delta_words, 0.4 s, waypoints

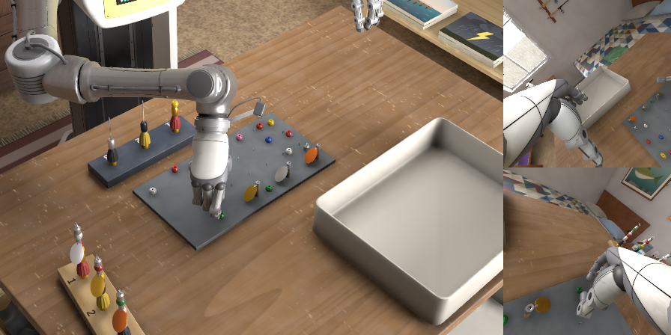R -10 1163 1102, 7 100 -4, -14 -3 -99, 12, tips 16 30 122, 18 71 124, 6 47 80, -11 43 72. L 215 880 1365, 0 100 0, -56 0 83, 104, tips 9 10 133, 25 -112 135, 6 -113 135, -11 -113 131. Camera 1203, 3 69 72, 100 -5 0

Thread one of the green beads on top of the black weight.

R right 4 down 29 close 1t500500500i500500500m500500500r500500500 L right 0 tipaway 0
